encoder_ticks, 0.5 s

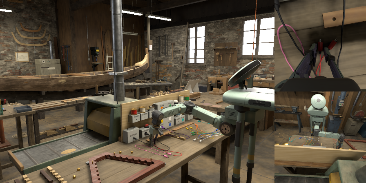R joints 4 106 -91 93 92 -91 99, 674 359 23, 23 -4 -97, -18 -98 0, 23. Torso joints 588. Base. Camera -392 1554 698, 71 -68 -16, -70 -72 -2
2095,3249,1014,3104,3099,1018,3170,23,588,0,0,2048

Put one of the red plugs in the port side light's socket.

2095,3248,1013,3105,3097,1019,3171,8,588,0,0,2048
